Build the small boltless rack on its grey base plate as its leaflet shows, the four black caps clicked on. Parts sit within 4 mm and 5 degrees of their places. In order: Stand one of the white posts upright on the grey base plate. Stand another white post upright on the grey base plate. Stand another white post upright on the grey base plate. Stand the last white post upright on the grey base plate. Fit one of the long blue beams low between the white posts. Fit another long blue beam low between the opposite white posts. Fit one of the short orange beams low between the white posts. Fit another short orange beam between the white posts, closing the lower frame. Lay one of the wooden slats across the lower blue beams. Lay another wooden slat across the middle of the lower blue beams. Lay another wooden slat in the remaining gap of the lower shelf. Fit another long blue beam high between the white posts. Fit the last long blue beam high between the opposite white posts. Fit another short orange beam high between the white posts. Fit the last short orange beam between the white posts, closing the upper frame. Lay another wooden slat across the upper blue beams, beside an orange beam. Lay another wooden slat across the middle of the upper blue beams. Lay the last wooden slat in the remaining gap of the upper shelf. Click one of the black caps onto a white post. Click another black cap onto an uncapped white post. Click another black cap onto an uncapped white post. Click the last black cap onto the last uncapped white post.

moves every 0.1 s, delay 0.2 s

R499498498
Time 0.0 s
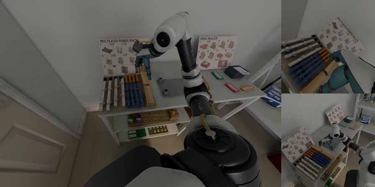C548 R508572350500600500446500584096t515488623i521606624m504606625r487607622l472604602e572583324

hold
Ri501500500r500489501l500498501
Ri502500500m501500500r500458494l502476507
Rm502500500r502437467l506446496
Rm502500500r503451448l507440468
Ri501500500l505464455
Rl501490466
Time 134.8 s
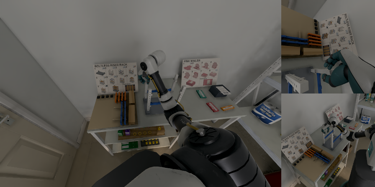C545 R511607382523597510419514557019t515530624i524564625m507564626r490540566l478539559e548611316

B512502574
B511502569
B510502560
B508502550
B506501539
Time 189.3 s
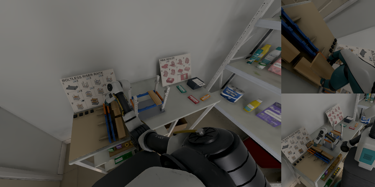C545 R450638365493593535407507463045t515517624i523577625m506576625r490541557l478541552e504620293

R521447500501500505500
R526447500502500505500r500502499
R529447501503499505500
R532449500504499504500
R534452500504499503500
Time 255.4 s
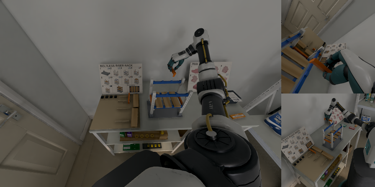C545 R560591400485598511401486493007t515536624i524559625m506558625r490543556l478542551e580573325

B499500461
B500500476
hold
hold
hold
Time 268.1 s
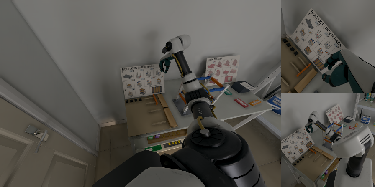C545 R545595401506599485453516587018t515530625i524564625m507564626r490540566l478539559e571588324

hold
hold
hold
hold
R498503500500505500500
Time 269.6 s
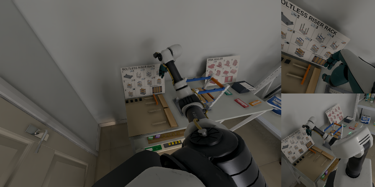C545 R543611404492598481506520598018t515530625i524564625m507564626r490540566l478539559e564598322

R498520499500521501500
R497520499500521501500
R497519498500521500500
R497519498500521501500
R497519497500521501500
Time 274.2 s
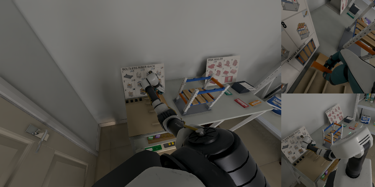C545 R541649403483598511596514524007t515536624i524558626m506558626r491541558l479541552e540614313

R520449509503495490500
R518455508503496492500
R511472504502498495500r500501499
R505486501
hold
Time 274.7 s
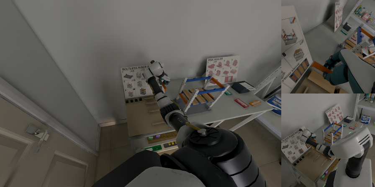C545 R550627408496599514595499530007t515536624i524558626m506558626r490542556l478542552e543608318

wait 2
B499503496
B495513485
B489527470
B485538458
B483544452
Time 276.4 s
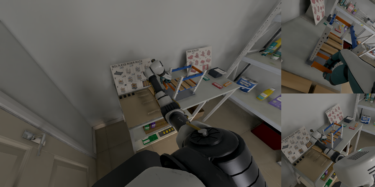C545 R551628407496599514595500530007t515536624i524558626m506558626r490542556l478542551e542608317

hold
hold
hold
Ri498490496r500501499l500500499
R500496498
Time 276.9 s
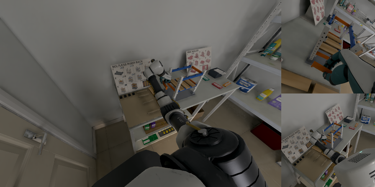C545 R551628408496599514595499530007t515536624i524558626m506558626r490542556l478542551e543608319

R504487500501499498500
R510474503502498495500
R517460506503496492500
R521453508503496490500
R525453509503495490500
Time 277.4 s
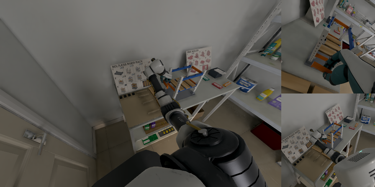C545 R554620410501599516594494533007t515535624i524557625m506558626r490543555l478542550e544606320

R527459509503495490500
R524480507503497492500
R519502505
R510512502501499498500
R505506500
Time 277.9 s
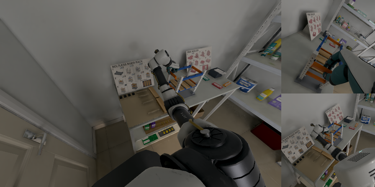C545 R566607414513597521590480538007t515535624i524557625m506558626r490543555l478542550e549601323

hold
hold
hold
R499498499
hold
R501498499500502500500
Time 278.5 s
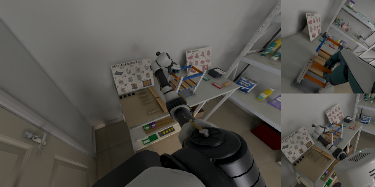C545 R567609415514597521590479538007t515535624i524557625m506558626r490543555l478542550e550602322

R503498498499504501500
R504498498499506501500
R504498499499506500500
R504498500500506500500
R504498501500506500500
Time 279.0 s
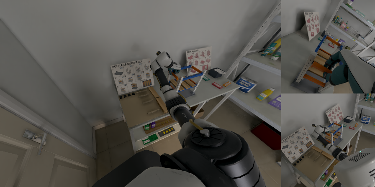C545 R568609415514597519592480534007t515535624i524557625m506558626r490543555l478542550e549600324

R503498501500505500500
R502498502
R500498502500501500500
R500498503501501500500
R501498502501500500500
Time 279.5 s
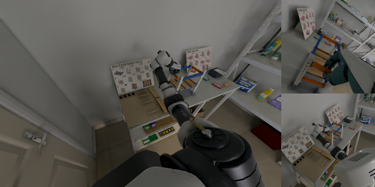C545 R570610416516597518594480527007t515535624i524557625m506558626r490543555l478542550e546598326

R503498501500498500500
R505498500500496500500
R505499499500496500500
R504499499500495500500
R504498498500495500500
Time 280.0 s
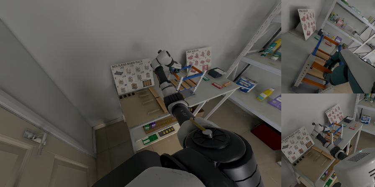C545 R571610418515597519593480530007t514535624i523557625m506558626r490543555l478542550e548598326

R503498498501494500500
R503498497501494500500
R502498498500495500500
hold
R499498498
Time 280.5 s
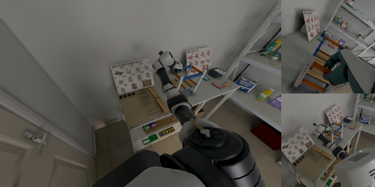C545 R573610418513597520590480538007t514535624i523557625m506558626r490543555l478542550e553600324

hold
hold
hold
hold
hold
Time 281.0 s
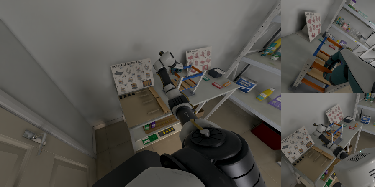C545 R573610417513597520590480539007t514535624i523557625m506558626r490543555l478542550e553600324

R501498498
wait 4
R499499497
R499501497501501500500
R500503497
R499502498
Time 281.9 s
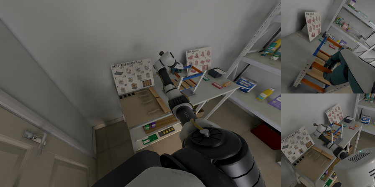C545 R573611417513597520590480538007t514535624i523557625m506558626r490543555l478542550e553600323

R497501497
R495500496
R494500496
R496498497499500502500
R500498499498500507500
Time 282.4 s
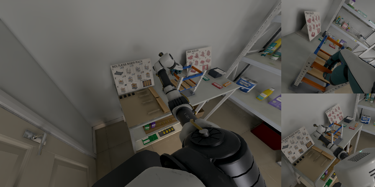C545 R572612417513597520590480538007t514535624i524557625m506558626r490543555l478542550e553601323

R503499500496500510500
R505500500496500510500
R504500500496500508500
R504499500497500507500
R503499500497500508500
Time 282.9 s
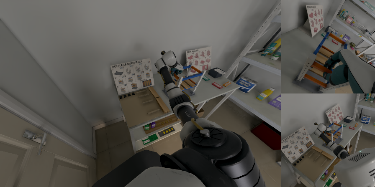C545 R573613417500599515592495538007t514535624i524557625m506558626r490543555l478542550e554598325

R505501500497500509500
R505501500497500509500t502515495m500490496
hold
hold
hold
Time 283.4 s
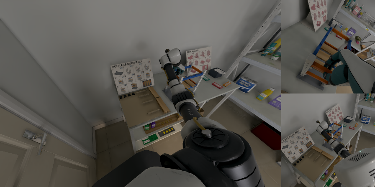C545 R574614418488599510592507538007t515535624i524557625m507557626r490543555l478542550e557593326

R499497498500500500500
Rt501514496i498492497m499492496
R500498498t500506499i499497499m499497499
R500498497t500499500i500501500m500501500
Rt500498500i500503500m500503500
Rt500496500i500505500m501504500
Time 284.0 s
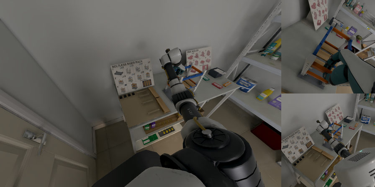C545 R574614418488599510592508538008t515534625i523557625m507558626r490543555l478542550e557593327

R500490498t500495499i500505500m500506499r500498504l500499503
R499480498t500498499i501502500m499503499r500499503
R494471496t500488500i500512500m499513500r500498506l501498506
R486469491501500499500t500480500i500521500m499521500r500499504l501499503
R473478483502499497500m500518500
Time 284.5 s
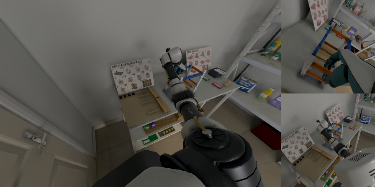C545 R574610417488599510592508538020t515529624i524563625m507564625r490542559l478540553e556592328

R463491476503499496500r500500502l500500502
R460510471503500497500r500500502l500500503
R466523471503500498500r500500502l500500502
R475535470502500498500r500500502l501500502
R483541470501500498500r500500502
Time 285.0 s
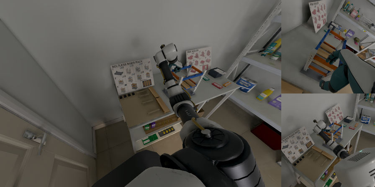C545 R561606409492599514592502539059t515510624i523584625m507585625r490541564l478539558e554601322

R489544468500501499500
R492546467499502499500
R494547465
R495546464498502499500
R496546464
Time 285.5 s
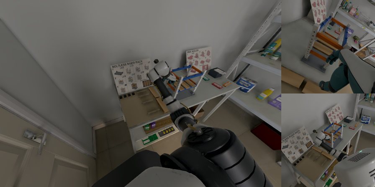C545 R554629393495599515593499537060t515510624i523584625m507585625r490541566l479539560e558616307

R497546465498502501500
R499543470
R500540475
R500535484
R499530491
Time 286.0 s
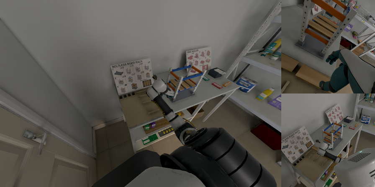C545 R553649379495599513594500535060t515510624i523584625m507585625r490541566l479539560e563625291

R499520497
hold
R499500500
hold
hold
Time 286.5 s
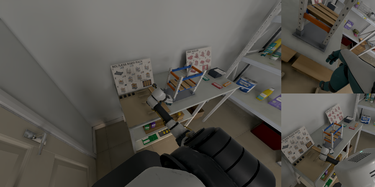C545 R553659376495599513594500535060t515510624i523584625m507585625r490541566l479539560e562627287

hold
hold
R498498501
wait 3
R500505500500501500500
R500512500
R500518500
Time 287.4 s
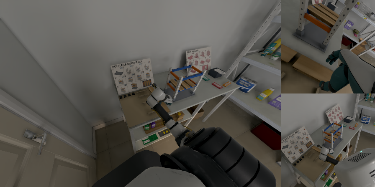C545 R553659377495599513594500535060t515510624i523584625m507585625r490541566l479539560e561627288

R499518499
R499516499
R499513499t500506500i500495500m500495500
R500509500
R500505499t500505500i500495500m500495500
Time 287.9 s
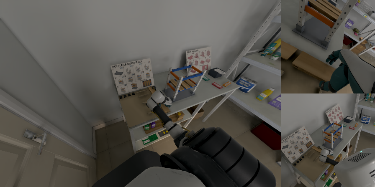C545 R553668377495599513594500534057t515511624i523583625m507584625r490541566l479539560e559628286

Rt500504500i500495500m500495500
R499499499t500504500i500495500m500495500
Rt500499500i500499500m500499500
Rt501508500i500497500m500497499r500500499l500500499
Rt501518498i499493499m500493498r500500497l500500497
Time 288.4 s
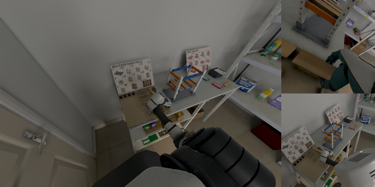C545 R553670377495599513594500534048t515514624i524577626m507578626r490541566l479539560e559629286

Rt502524495i499489498m499489497
Rr500500497l501500497
R499497499t502524495i499487498m499487497r500500497
R499489499l501501498
R499478500t501523495r500500497l500500498
R500467504
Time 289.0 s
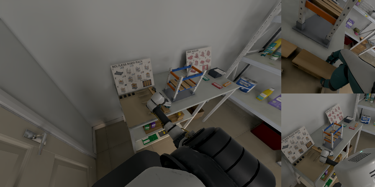C545 R553670377495599513594500534044t515517624i523577625m506577625r490541561l479539556e559629286

R500459509501500499500m500488497r500501497l500500498
R501453517501499498500
R501450523
R502448527501499498500r499501498l500501499
R502447528501499498500
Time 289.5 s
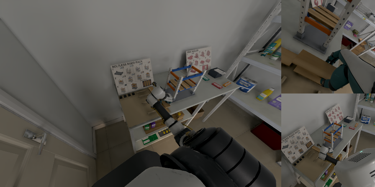C545 R553651382496599514594499535044t515517624i523576625m506577625r491541557l479540553e560624294

R503447529501498499500
R504446528501498499500r500501499l500501499
R506447526
R508446525502499499500
R510448523
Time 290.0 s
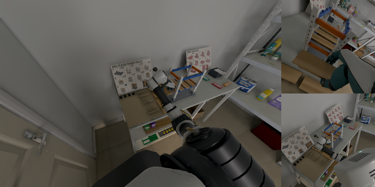C545 R555626396498599515593496537044t515517624i523576625m506577625r490543556l478542551e556614310

R512450521502499500500
R517451519501499500500
R523453518
R532460517500500500500
R540470516499500501500
